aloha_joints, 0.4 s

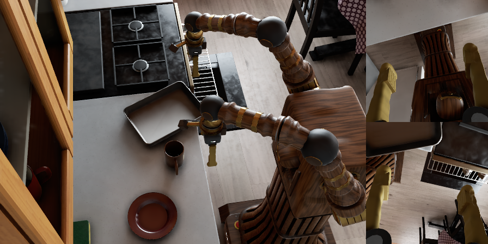R joints 155 -3 -39 98 20 -64 -44, 411 -429 1072, 0 0 -100, 0 -100 0, 100. L joints 157 -8 35 76 -8 -80 37, 431 5 1156, 0 0 -100, 0 -100 0, 100. Torso joints 339. Camera 615 692 2330, -8 -56 -83, -99 14 0
[2.743, -0.134, 0.616, 1.328, -0.139, -1.402, 0.640, 1.00, 2.699, -0.049, -0.678, 1.706, 0.358, -1.122, -0.773, 1.00, 0.339]

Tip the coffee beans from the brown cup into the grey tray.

[2.752, -0.119, 0.629, 1.367, -0.157, -1.340, 0.602, 1.00, 2.691, -0.026, -0.687, 1.688, 0.348, -1.124, -0.781, 1.00, 0.339]
